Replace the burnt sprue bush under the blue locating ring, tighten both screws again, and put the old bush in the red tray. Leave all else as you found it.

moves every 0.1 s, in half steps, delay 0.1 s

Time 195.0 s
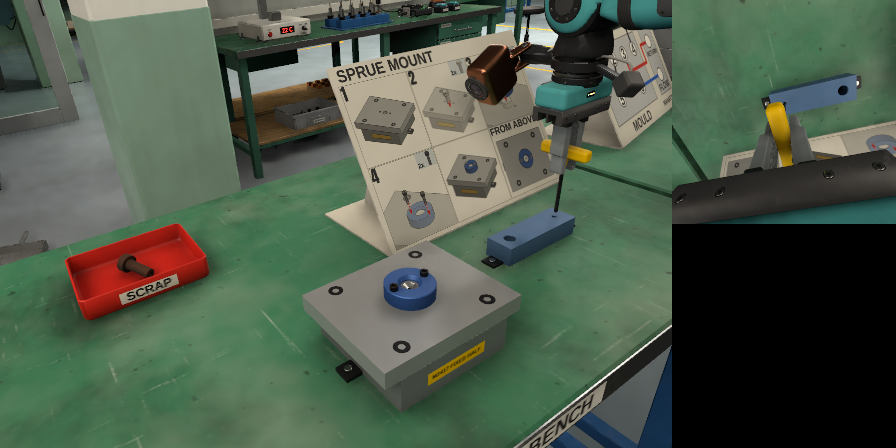C529 R584579424500600499417500445015

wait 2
R501498498
R501502498
R501506498
R499508497
R499510497
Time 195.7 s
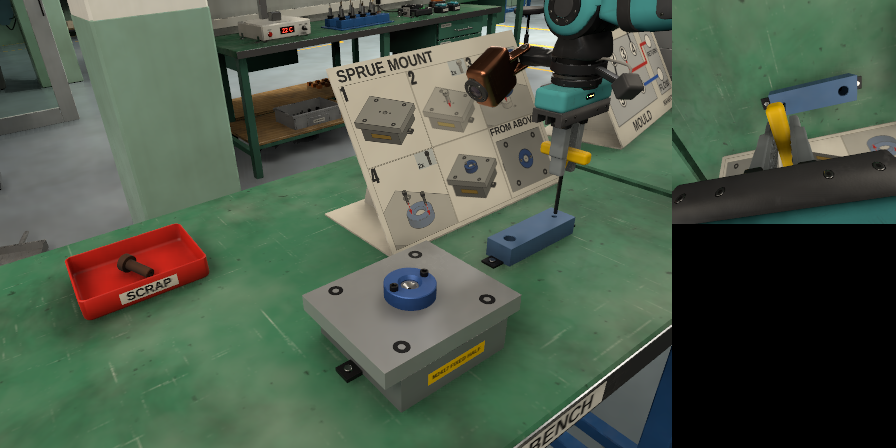C529 R584580424500600499417500445015

R499510497
R501512498
R501512498
R499512497
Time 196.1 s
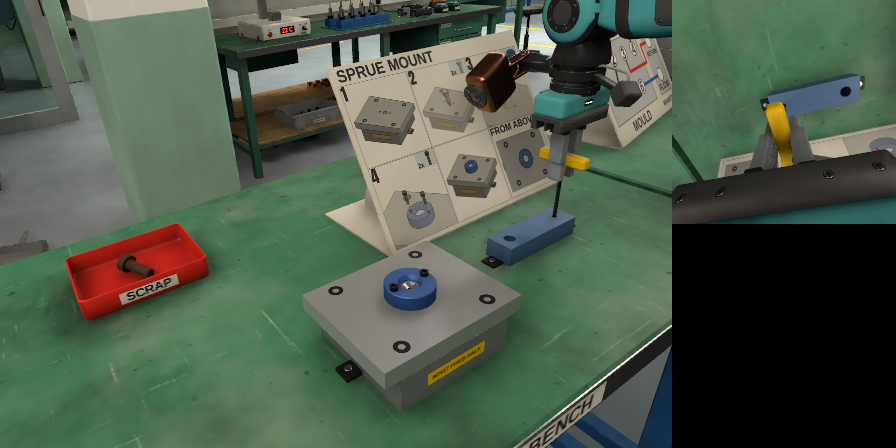C529 R584583424500600500417500445015

R499512497
R501512496
R502512497
R502512497
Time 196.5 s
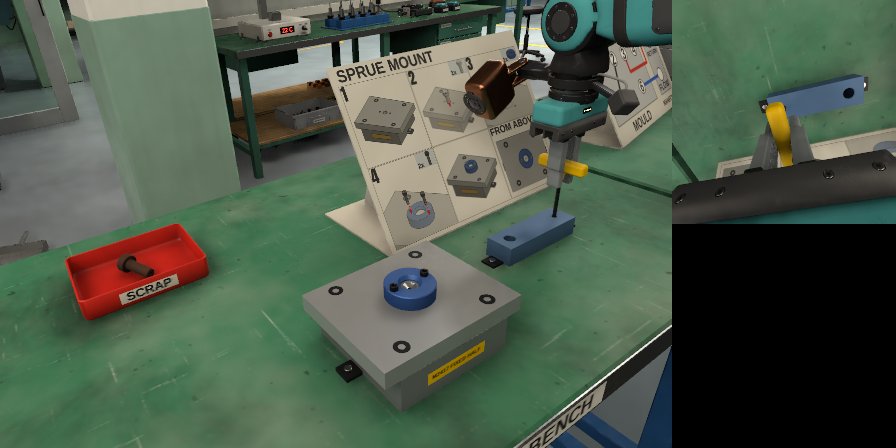C529 R584585424500600500417500445015

R499512497
R499510497
hold
hold
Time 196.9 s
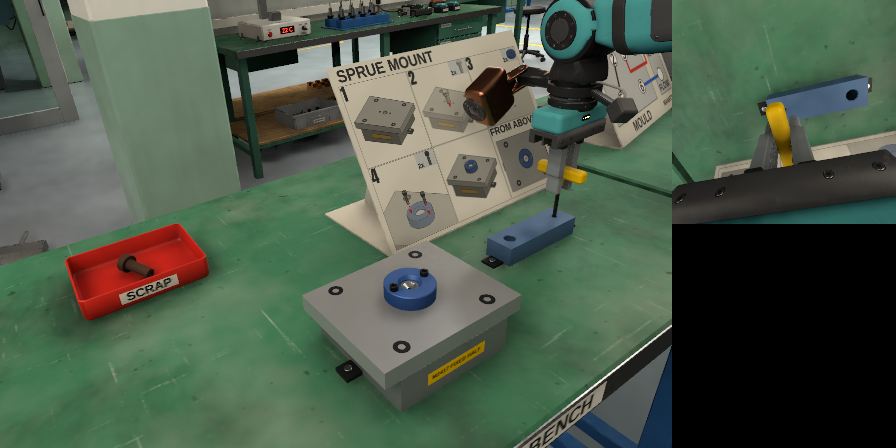C529 R584587424500600500417500445015

hold
R502498497502500501531
hold
hold
R499498497
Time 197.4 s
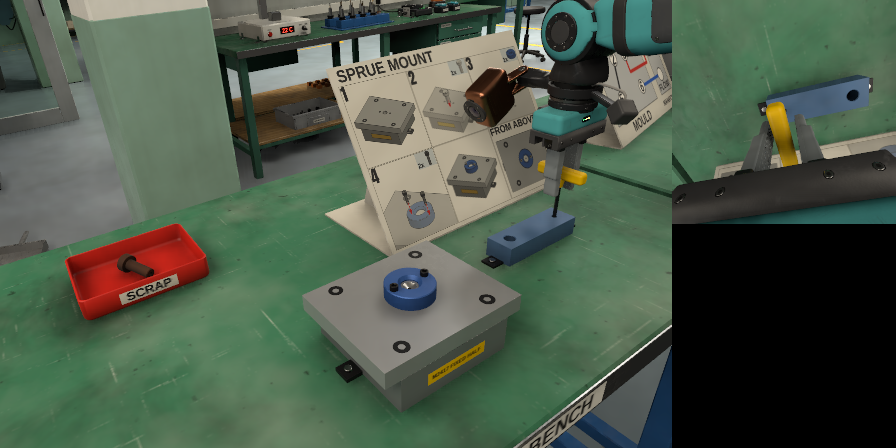C529 R584588424500600500417500445038

hold
R499484497
R499464497
R501434496
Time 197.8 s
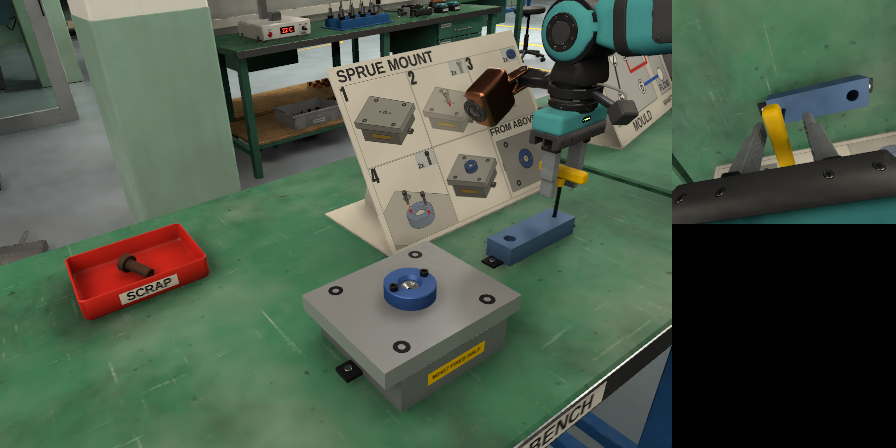C529 R584587424500600500417500445046

R500406493
R500402471507498504500
R496412445518498509540
R494436425530496516540
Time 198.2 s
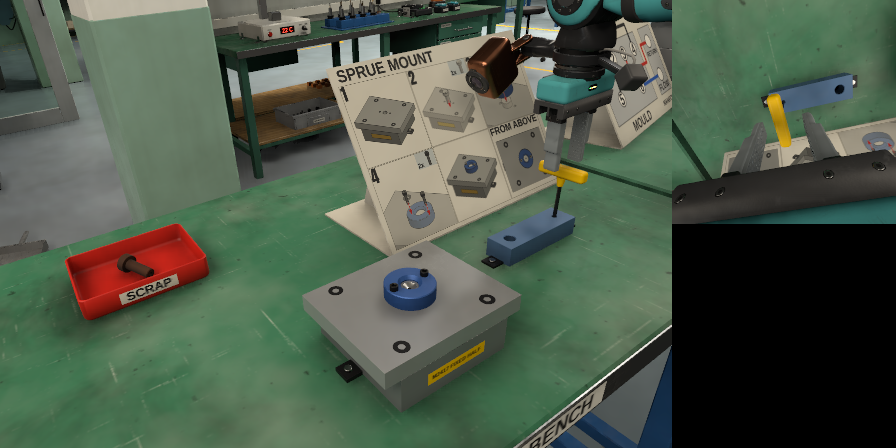C529 R584573422499600502417500444048

R493454421537498521531
R494468428537498525500
R493472433538498526500
R493474437537498526500
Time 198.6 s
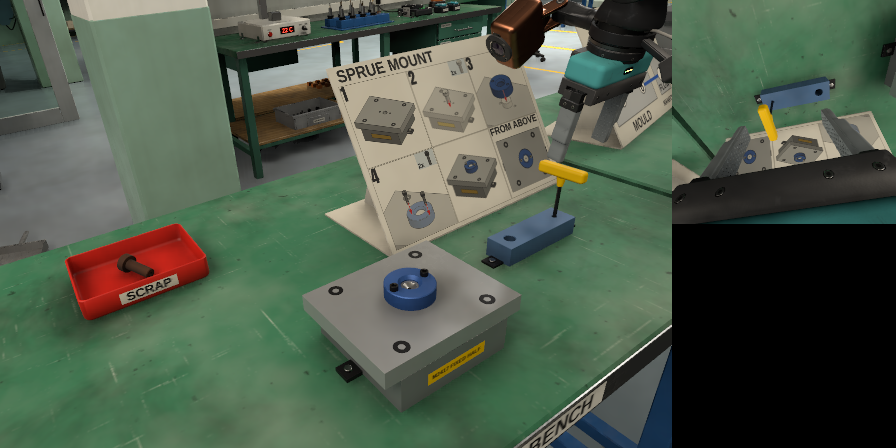C529 R582565410487597522418502443090

R493472438538498527500
R493472435536496527500
R492470433536496528500
R492470429534494526500
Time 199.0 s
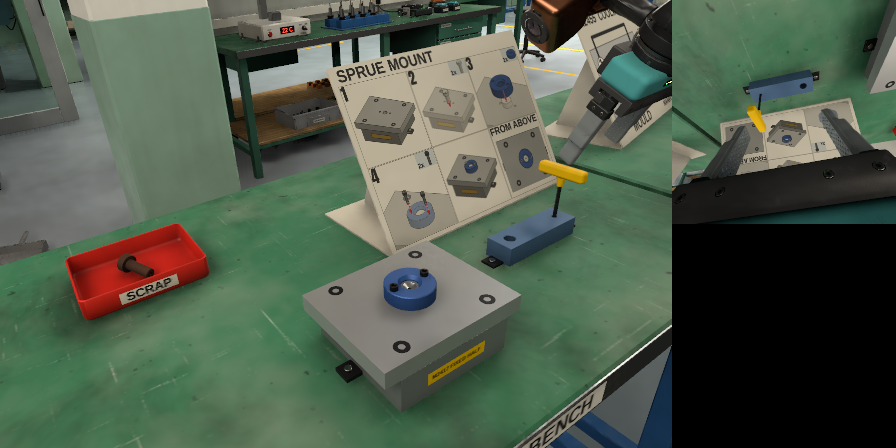C529 R581561399472586542418501442090

R495470429530494526500
R496474438524494521500
R497480450516496516500
R498488466509496509500
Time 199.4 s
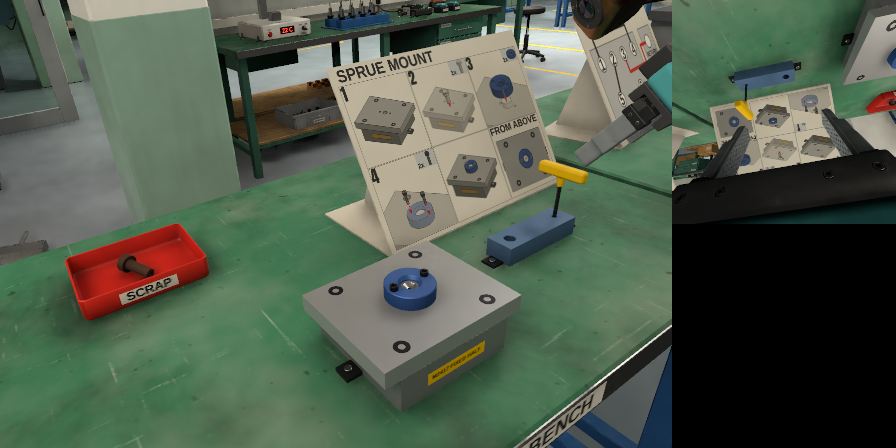C529 R580556388460574554420500440090

hold
hold
hold
hold
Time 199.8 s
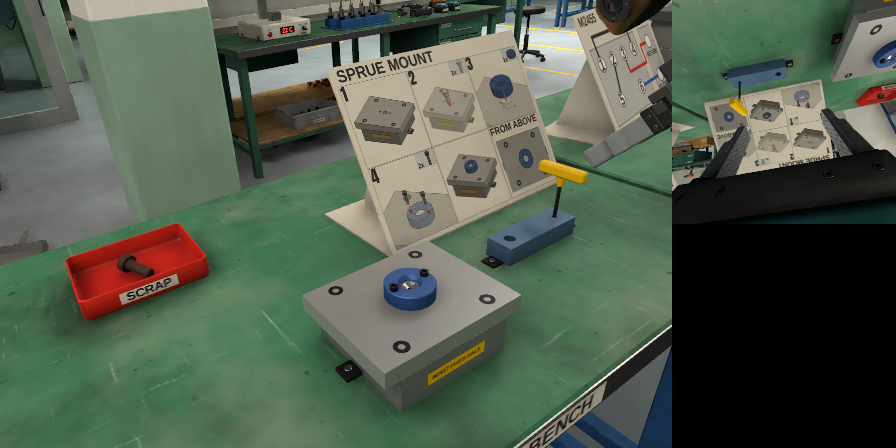C529 R579555385457571556421500439090

hold
hold
R502498500
hold
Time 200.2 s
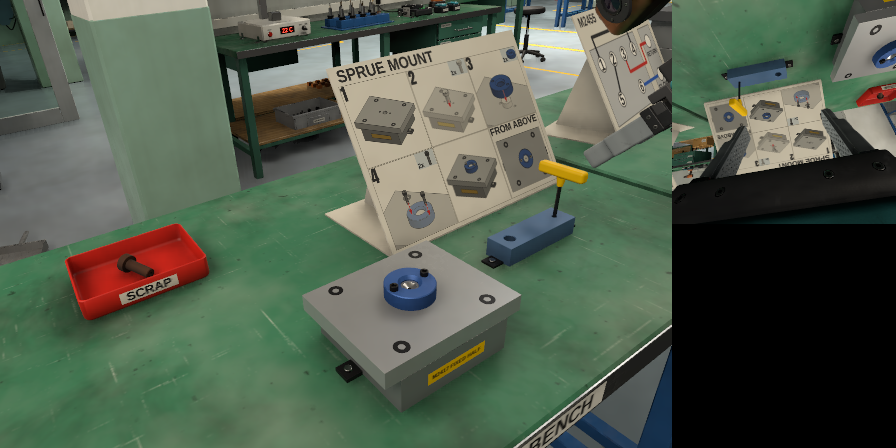C529 R579555385457571556421499439090

hold
R502498500
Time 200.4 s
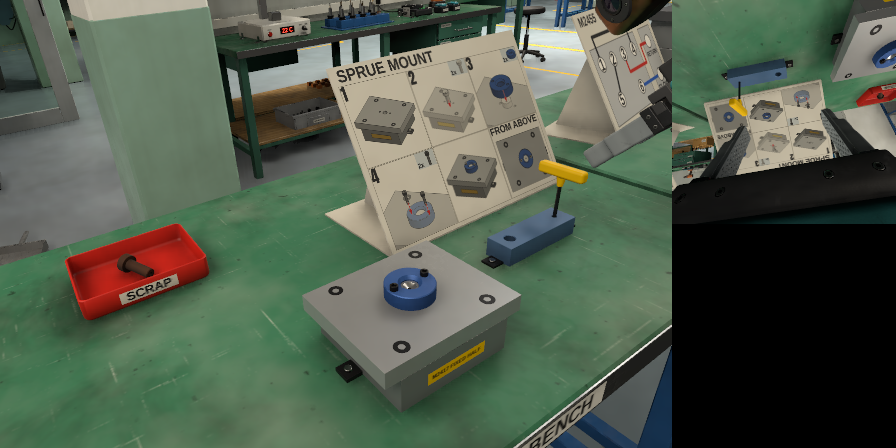C529 R579555385457571556421499439090

done
